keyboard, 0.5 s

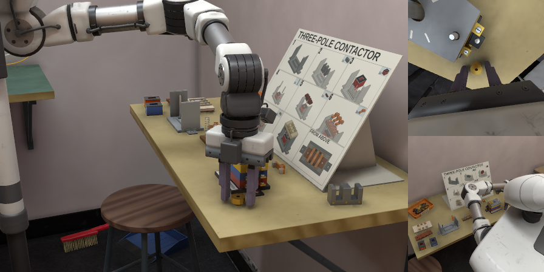R 61 408 859, 0 100 -1, 89 0 -46, 39. Base. Camera 424, 0 32 95, 100 0 0

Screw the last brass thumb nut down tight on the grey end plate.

> f1 x23
